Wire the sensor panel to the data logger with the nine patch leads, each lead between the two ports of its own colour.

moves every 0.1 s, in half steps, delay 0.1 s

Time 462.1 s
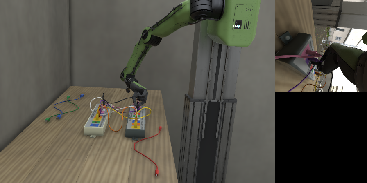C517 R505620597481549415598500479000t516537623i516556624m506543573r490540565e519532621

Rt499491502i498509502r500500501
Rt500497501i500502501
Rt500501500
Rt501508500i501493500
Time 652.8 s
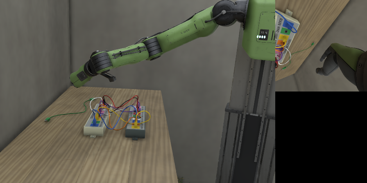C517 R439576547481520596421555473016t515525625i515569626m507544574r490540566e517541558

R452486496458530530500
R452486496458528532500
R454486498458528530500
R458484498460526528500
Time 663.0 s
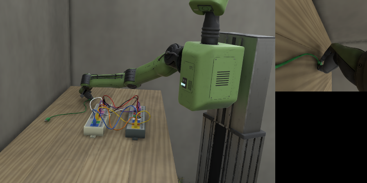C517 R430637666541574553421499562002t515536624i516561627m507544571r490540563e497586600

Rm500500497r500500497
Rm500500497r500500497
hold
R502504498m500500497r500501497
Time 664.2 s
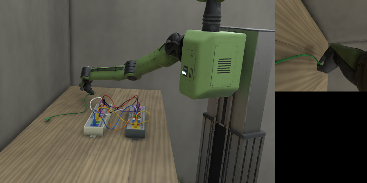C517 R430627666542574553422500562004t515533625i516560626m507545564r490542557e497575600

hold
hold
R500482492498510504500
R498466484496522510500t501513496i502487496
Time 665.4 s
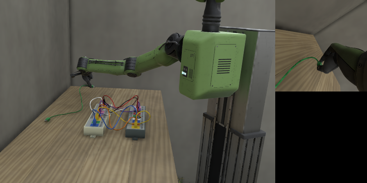C517 R429612661527590534468475591003t515534625i516560626m507545564r490543556e497571603

R508478498506534534500
R510480496506534536500
R510482496508534536500
R512482496508534534500
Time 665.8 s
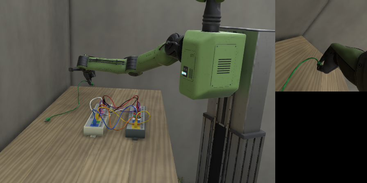C517 R430608660511593534500465594003t515534625i516560626m507545564r490543556e498570604

R512482496510534534500
R514482494510532536500
R514484494510532536500
R514484492510532536500
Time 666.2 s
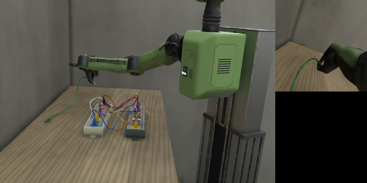C517 R432604659496591541532463587003t515534625i516560626m507545564r490543556e500570606

R514486492512532536500
R516488492512532536500
R516490490514530536500
R516492488514528538500
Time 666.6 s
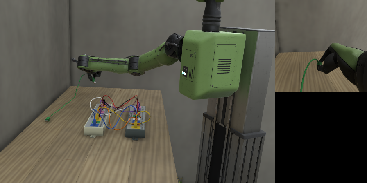C517 R435601658482584552561468572003t515534625i516560626m507545564r490543556e501570607

R514492488514528538500
R514494488514528538500
R514494488514526538500
R514496488512524536500
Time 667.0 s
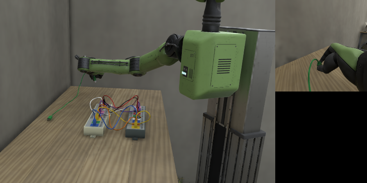C517 R437599656472570565582482554003t515534624i516560626m507545564r490543556e503571607

R512498490510520528500
R508498492506514520500
R504498496504508512500
hold
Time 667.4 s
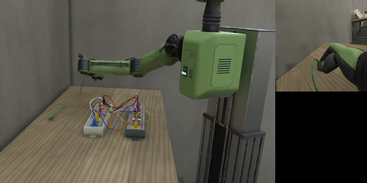C517 R439598654469560574590495542003t515534624i516560626m507545564r490543556e503572607

hold
hold
hold
hold
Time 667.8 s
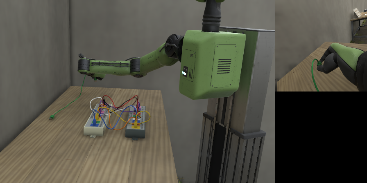C517 R439598654468559574591496542003t515534624i516560626m507545564r490543556e503572607

hold
hold
B498500502
B494500508
B487500517
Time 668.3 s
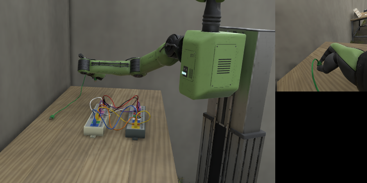C517 R439598654468559574591496542003t515534624i516560626m507545564r490543556e503572607

B479500527
B472499536
R502498500 B466499544
R500498498 B460498551
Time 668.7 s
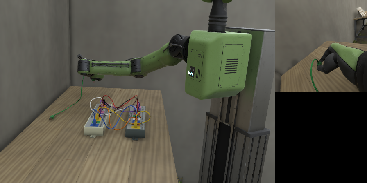C517 R437598648463559572587496548003t515534624i516560626m507545564r490543556e504572605

B455498557
B450497564
B446496569
Rt503517494m500501499r500500499 B442496573
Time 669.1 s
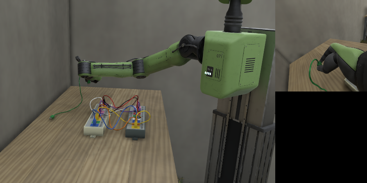C517 R433598630452559564578496562003t515534624i516560626m507545564r490543556e507572600

R500500498 B439495575
B437495579
B435495580
R500500500500500500500 B435495579
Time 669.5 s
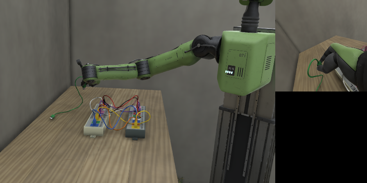C517 R432598606438559551561496579003t515535624i516560626m507546563r490543556e511572593

B435495581
B436495580
B437495577
B440495573
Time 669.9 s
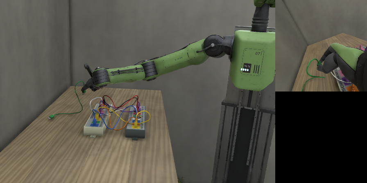C517 R438598581427559534540496592003t515535624i516560626m507546563r490543556e517572588

B443496569
B448496563
B452496559
R498502498 B457497553
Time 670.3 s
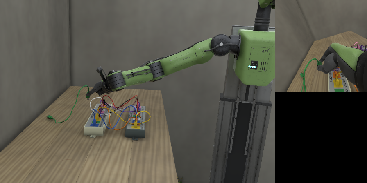C517 R448598562422559518519496598003t515535624i516560626m507546563r490543556e524572585

B462497544
R498500500 B468498537
B475498529
B482498520
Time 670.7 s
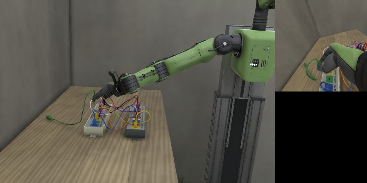C517 R457598549420559506504496600003t515535624i516560626m507546563r490543556e528572584

R498500498 B489499513
R498500500
hold
hold
